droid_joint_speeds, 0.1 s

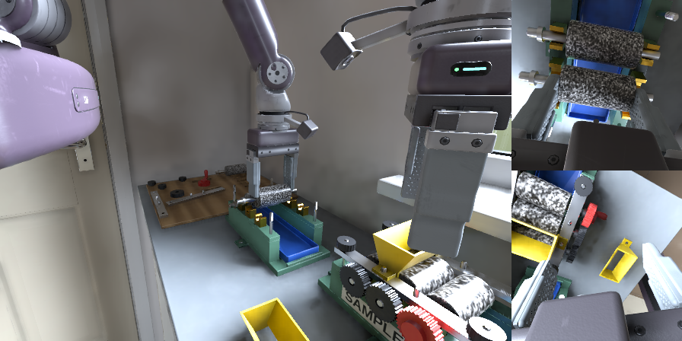R joints 19 25 24 105 1 25 35, 401 -303 211, 0 0 -100, -81 -58 0, 94. L joints -24 42 33 78 0 26 114, 446 19 117, 0 1 -100, 100 0 0, 75. Torso joints 881. Base. Camera 177 -414 304, 45 85 -28, 88 -47 0

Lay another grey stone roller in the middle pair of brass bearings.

[0.00, 0.00, 0.00, 0.00, 0.00, 0.00, 0.00, 0.00, -0.02, 0.05, 0.01, -0.02, 0.00, -0.02, 0.06, 0.31, 0.000, 0.000, 0.000, 0.00]
